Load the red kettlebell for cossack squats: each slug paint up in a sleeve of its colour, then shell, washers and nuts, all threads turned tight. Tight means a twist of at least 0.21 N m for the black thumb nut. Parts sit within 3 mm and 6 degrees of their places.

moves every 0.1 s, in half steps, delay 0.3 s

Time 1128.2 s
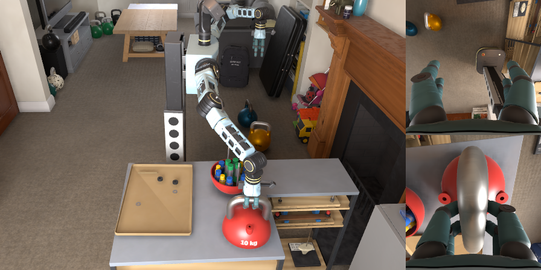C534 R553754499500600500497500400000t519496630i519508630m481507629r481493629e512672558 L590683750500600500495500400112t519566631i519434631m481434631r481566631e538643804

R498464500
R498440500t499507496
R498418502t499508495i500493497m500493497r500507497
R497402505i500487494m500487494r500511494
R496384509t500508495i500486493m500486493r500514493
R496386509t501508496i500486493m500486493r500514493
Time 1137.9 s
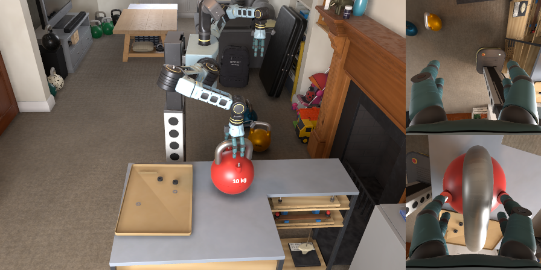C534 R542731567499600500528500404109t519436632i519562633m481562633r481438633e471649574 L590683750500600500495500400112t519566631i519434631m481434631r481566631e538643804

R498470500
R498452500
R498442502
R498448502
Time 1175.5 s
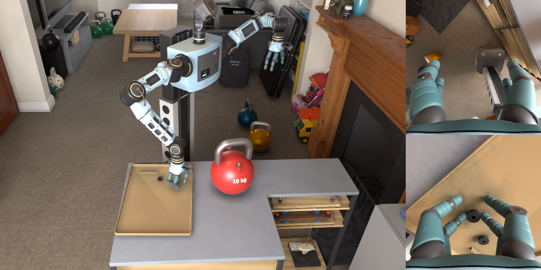C534 R477784566500600500443500418036t519473631i519526631m481520631r481480631e429673585 L605683697500600500440500420112t519566631i519434631m481434631r481566631e593644771

Rm500489498r500510498
Rm500487497r500511497
Rm500485495r500513496
Rm500486495
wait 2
R500478500
R500458500
R498438502
R498430502
R498426502
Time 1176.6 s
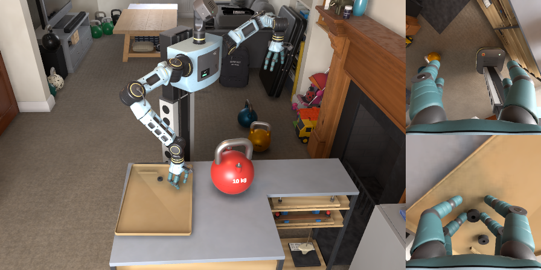C534 R477783566500600500443500418036t519473631i519526631m481518632r481481632e427672587 L605683697500600500440500420112t519566631i519434631m481434631r481566631e593644771

R500426502e463488531
R500426502e466490533
R498426502e466494535
R498426502
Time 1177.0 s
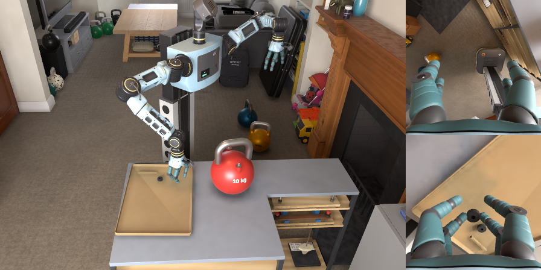C534 R477772566500600500443500418036t519473631i519526631m481518632r481481632e422669592 L605683697500600500440500420112t519566631i519434631m481434631r481566631e593644771

R498426502
R500426502
R498426502
R500426502
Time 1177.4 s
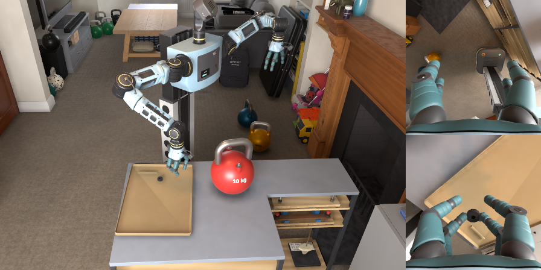C534 R477762566500600500443500418036t519473631i519526631m481518632r481481632e417668596 L605683697500600500440500420112t519566631i519434631m481434631r481566631e593643771

R498426500
R498426502
R500426502e489502516
R502424500e492506512
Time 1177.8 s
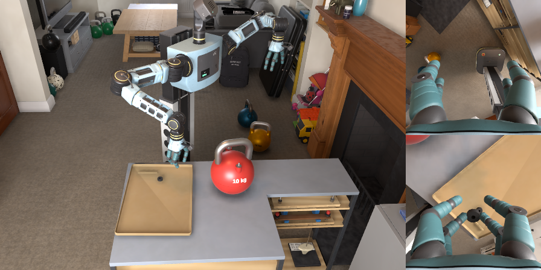C534 R477748566500600500443500418036t519473631i519526631m481518632r481481632e413667601 L605683697500600500440500420112t519566631i519434631m481434631r481566631e593643771

R508420499
R520416496
R535414493
R560420484
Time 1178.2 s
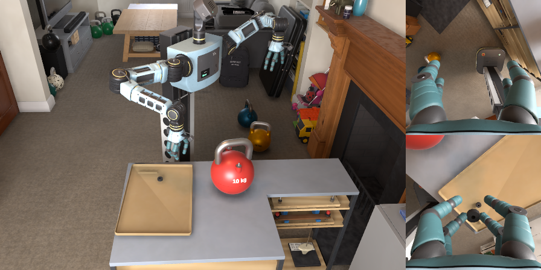C534 R477738566500600500443500418036t519473631i519526631m481518632r481481632e412667603 L605683697500600500440500420112t519566631i519434631m481434631r481566631e593644771

R585428478
R610444471
R626460468
R636470466
